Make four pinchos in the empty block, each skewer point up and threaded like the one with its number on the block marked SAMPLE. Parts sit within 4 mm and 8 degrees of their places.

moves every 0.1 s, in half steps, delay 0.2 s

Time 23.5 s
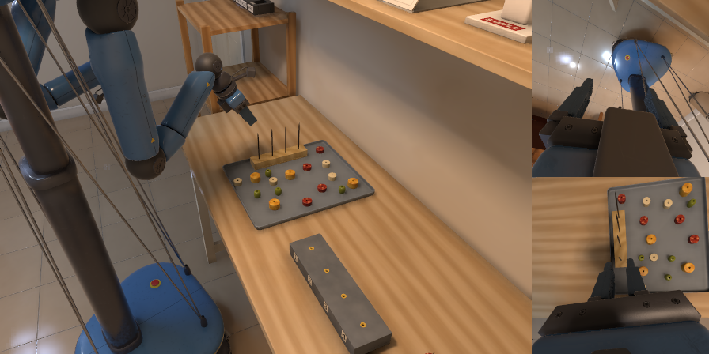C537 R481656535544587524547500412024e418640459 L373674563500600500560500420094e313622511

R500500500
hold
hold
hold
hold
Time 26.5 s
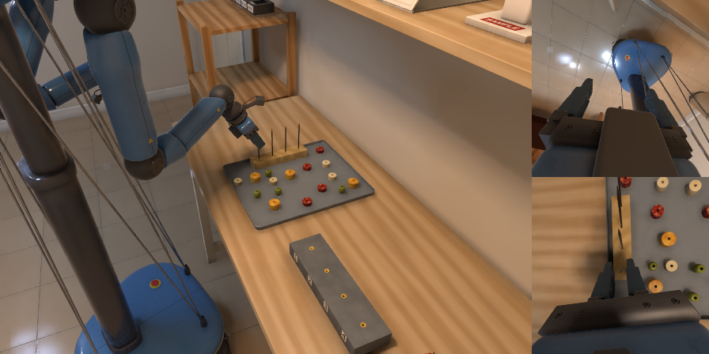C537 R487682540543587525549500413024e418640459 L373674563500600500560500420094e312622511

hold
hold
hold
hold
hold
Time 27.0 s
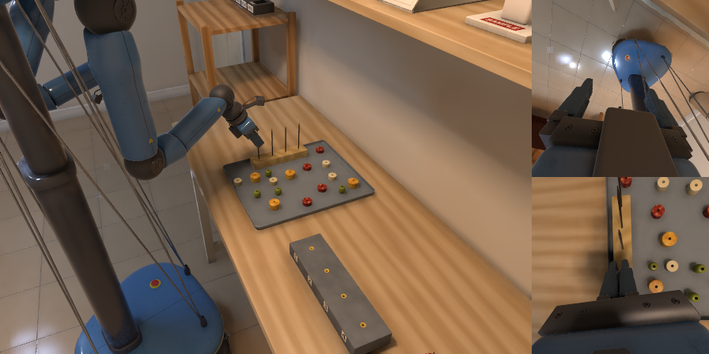C537 R487682540543587525549501413007e418640459 L373674563500600500560500420094e312622511

hold
R500492500
R500480500
R500464500
R500448498
R503434488500502500500
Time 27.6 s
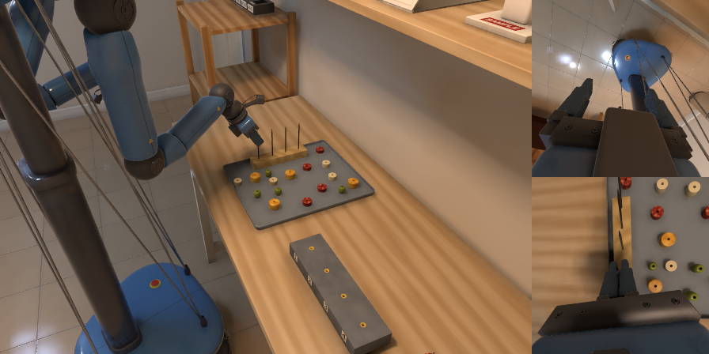C537 R487680540543587525549500413007e418640459 L373674563500600500560500420094e312622511

R509426475498506500500
R519430446498512500500
R529442417500522500500
R536460394500530500500
R541474380500538500500
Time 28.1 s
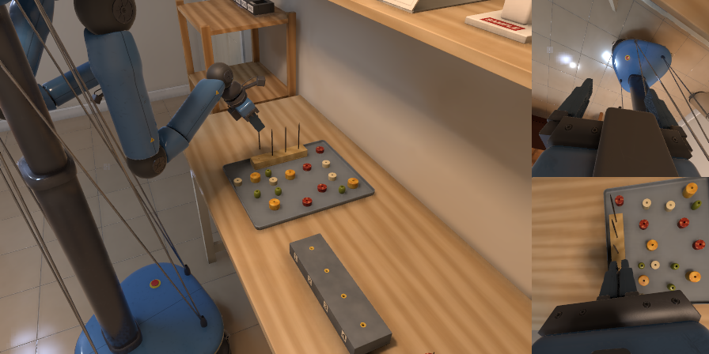C537 R489662534544587523545500411007e419640460 L373674563500600500560500420094e312622511

R542484372498542500500
R542492372498542500500
R542498372498542500500
R540500372498544500500
R540502370498546500500
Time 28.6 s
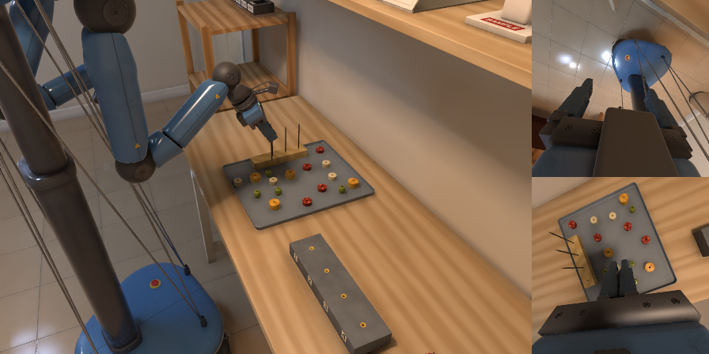C537 R500655502549587507513501401007e413640456 L373674563500600500560500420094e312622511

R540504370498544500500
R540506372498542500500
R540508372498542500500
R540508370498540498500
R538508372498538500500
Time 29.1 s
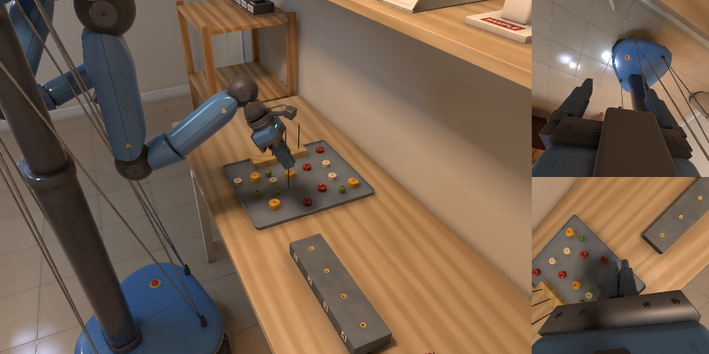C537 R511655467548587487473501404007e413640459 L373674563500600500560500420094e312622511

R540508374498536500500
R542510374498534500500
R540512374498532500500
R540514374498528500500
R544516376498524500500
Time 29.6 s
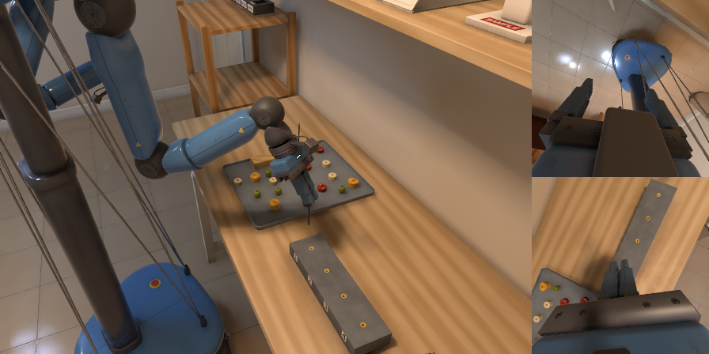C537 R520657435541587473444501417007e426640459 L373674563500600500560500420094e312622511

R543518378500522500500
R543522384500518500500
R541526394498516498500
R537530416498514498500
R530532439498512500500
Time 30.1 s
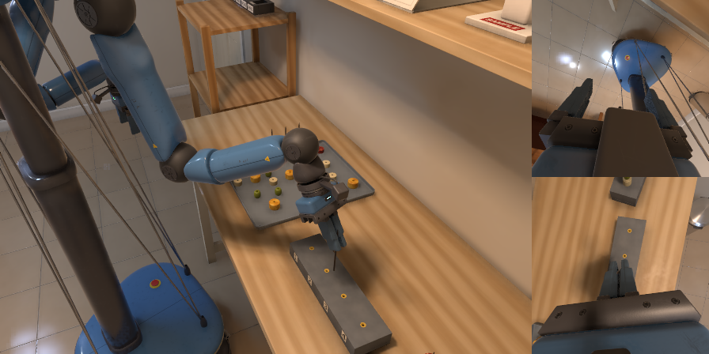C537 R533662399533587463425500434007e444636450 L373674563500600500560500420094e313622511

R519526464
R512518481
R505510493
hold
hold
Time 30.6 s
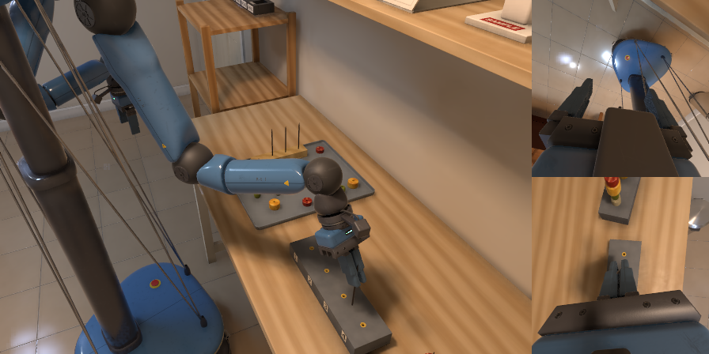C537 R540669384530587460420500440007e452632443 L373674563500600500560500420094e312622511

R508502481
R519502464
R519504464
R514506471
R508506481
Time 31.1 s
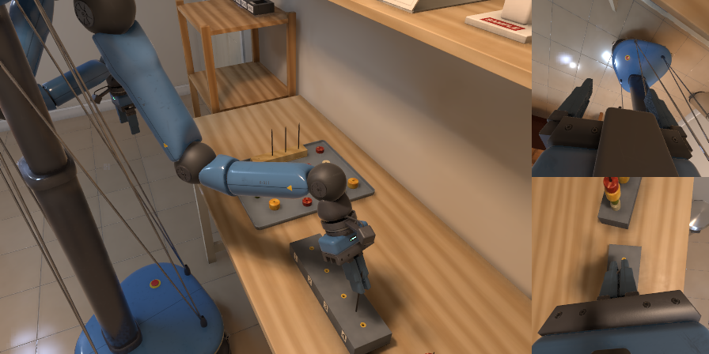C537 R542670380530587460420500440007e455631441 L373674563500600500560500420094e312622511

R505506491
R500510498
R498510500
R500514500
R500514500
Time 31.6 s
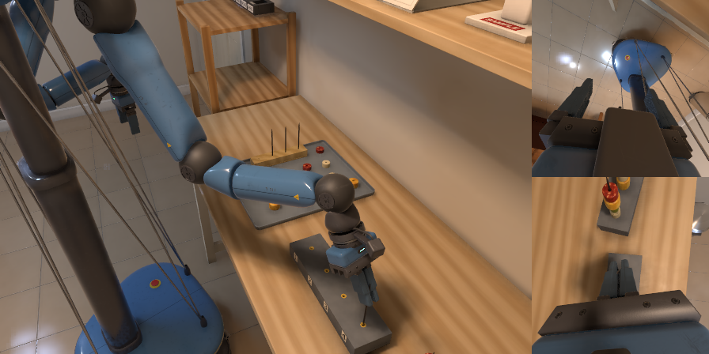C537 R544672375530587460420500440007e458629438 L373674563500600500560500420094e312622511

R500508500
hold
hold
hold
hold
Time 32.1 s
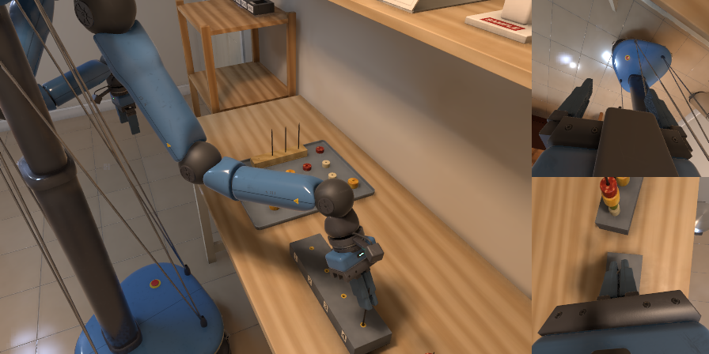C537 R544675375530587460420500440007e457629438 L373674563500600500560500420094e312622511

R500518500
R500534500500502500527
R500530500
R500516502
hold
hold
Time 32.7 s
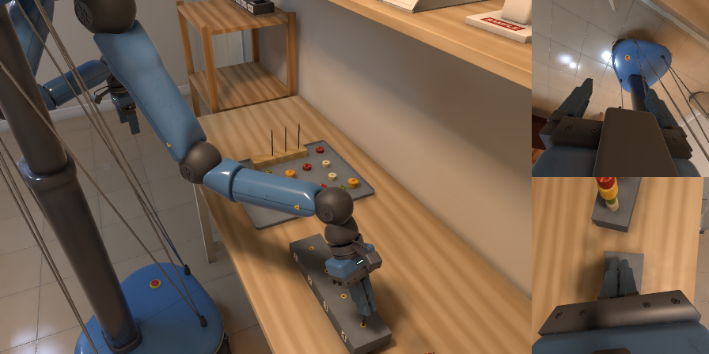C537 R544680375529587460419500441007e458629438 L373674563500600500560500420094e312622511

hold
hold
hold
hold
R495490509
R487480523
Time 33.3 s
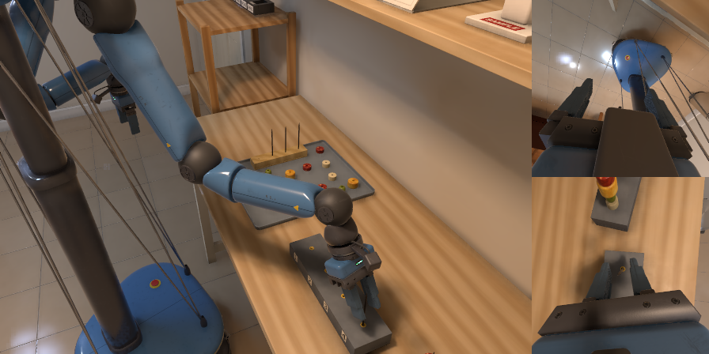C537 R544681375530587460419500441034e457629438 L373674563500600500560500420094e312622511

R480468548500496500500
R475460573500492500500
R479468600500486500500
R487480621500478500507
R494490628500474500500
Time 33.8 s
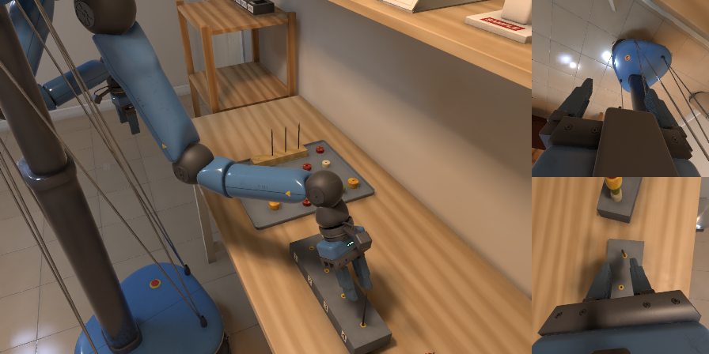C537 R541676383531587460421500439034e451633444 L373674563500600500560500420094e312622511

R500496631502472500500
R502500631502470500500
R504502631500470500500
R504504631500470500500
R506504632502470500500
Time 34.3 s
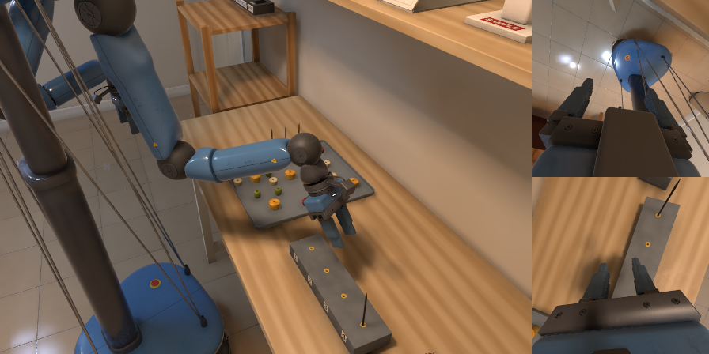C537 R538671420540586469438500421041e439638456 L373674563500600500560500420094e312622511

R505506634502468500500
R507508634500468500500
R508510632500468500500
R508512632502468500500
R508514632502470500500
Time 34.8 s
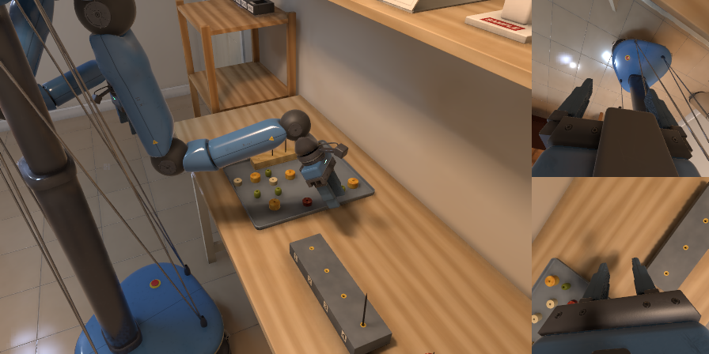C537 R540673456547586481463500407041e434639462 L373674563500600500560500420094e312622511

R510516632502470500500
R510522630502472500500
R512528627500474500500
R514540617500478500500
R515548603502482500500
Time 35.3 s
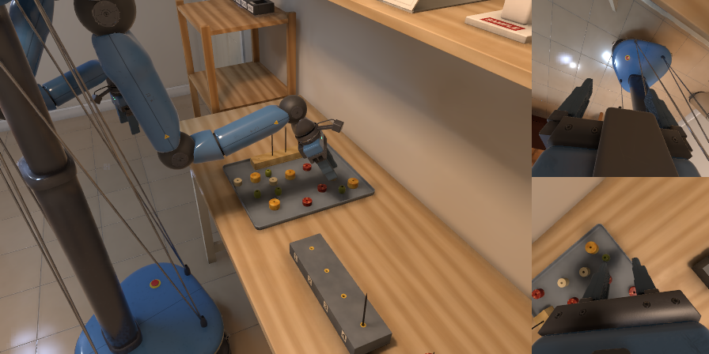C537 R542677492550586495490500400041e438638468 L373674563500600500560500420094e312622511

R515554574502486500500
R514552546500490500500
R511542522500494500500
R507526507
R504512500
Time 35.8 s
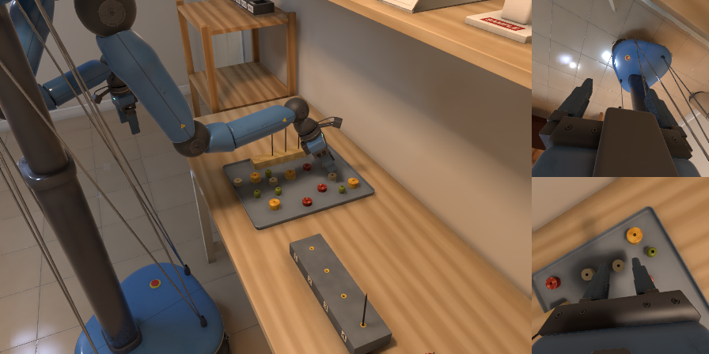C537 R545690516550587502506499400041e446635476 L373674563500600500560500420094e312622511

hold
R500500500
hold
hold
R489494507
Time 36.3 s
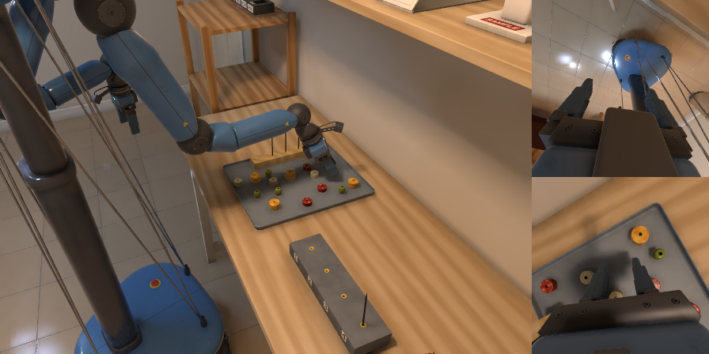C537 R546694517550587503507500400041e448634477 L373674563500600500560500420094e312622511

R480486514
R476486517500502500500
R476490517500506500500
R478494511500520500500
R483494508500534500500
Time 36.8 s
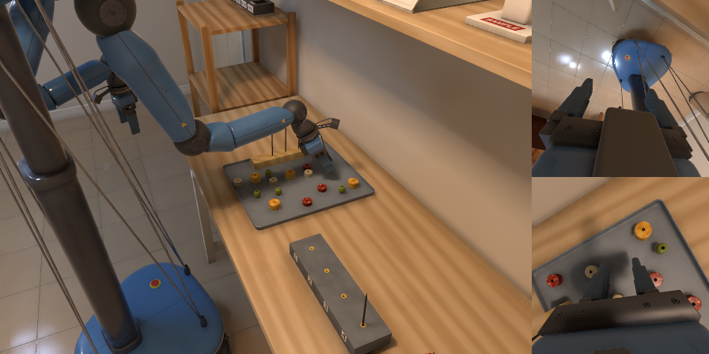C537 R543692519550587503506500400041e445635477 L373674563500600500560500420094e312622511

R485494506500548500500
R483496506500558500500
R481496508500560500500
R479498505500560500500
R477498505500560500500
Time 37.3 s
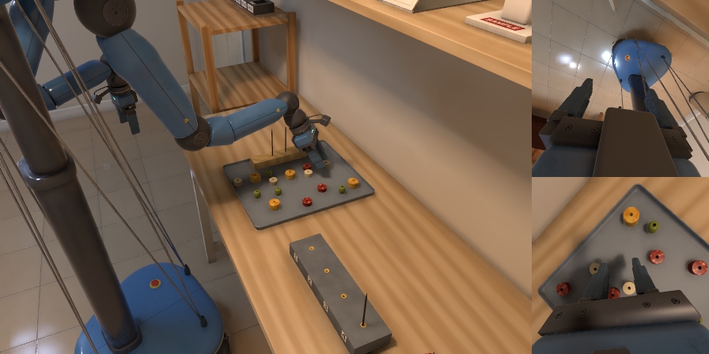C537 R538690522548586485470500404041e447633482 L373674563500600500560500420094e312622511

R477500505500558502500
R481502506500550502500
R483506506500540500500
R485508504500530500500
R490508503500520500500
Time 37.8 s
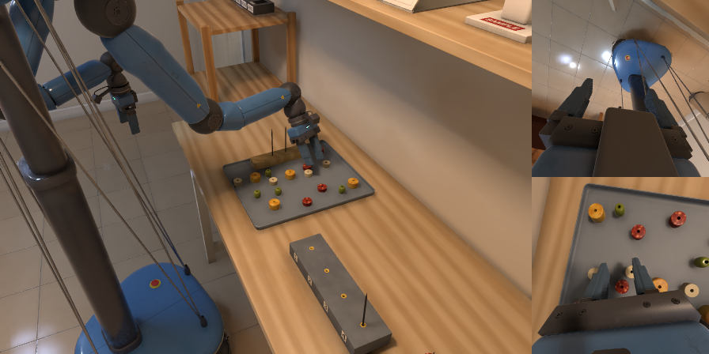C537 R532690523535587464428500430041e454627492 L373674563500600500560500420094e312622511

R494510503
R494514501
R496510500502500500500
hold
hold
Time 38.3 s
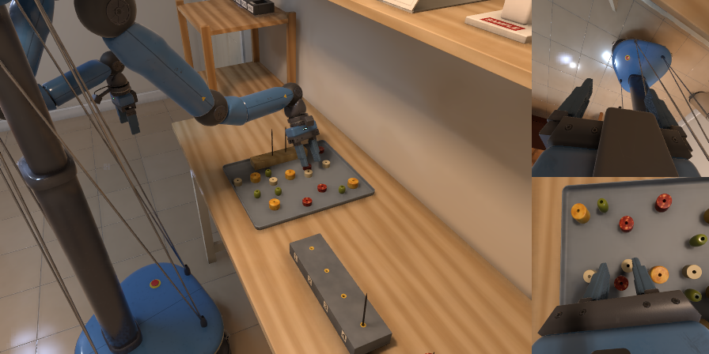C537 R529693525527586457416500446041e457624496 L373674563500600500560500420094e312622511

R496504487
R491508475
R494514481
R499520494
R500526500
